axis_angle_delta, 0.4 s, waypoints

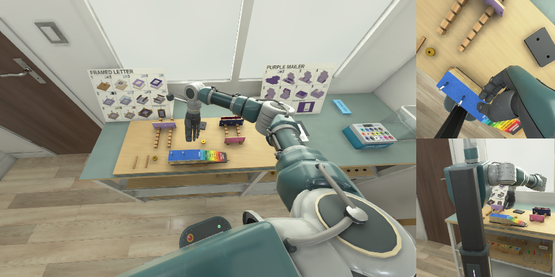R 505 -51 908, -79 29 -54, 57 2 -82, 5, tips 16 37 125, 20 56 124, 4 58 125, -13 54 122, -28 57 109. Base. Head -18 56. Camera 123 -24 1465, 53 -17 -83, -31 -95 0

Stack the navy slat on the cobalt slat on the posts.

position: 3.1 -10.2 0.8; rotation: -0.34 -0.93 -0.12 25.7; gripper: 0.8; thumb: -0.1 -0.2 0.0; index: 0.1 0.2 0.1; middle: 0.0 0.0 0.0; ring: 0.0 0.5 0.0; little: 0.0 0.4 0.0
base: 0.0 0.0 0.0
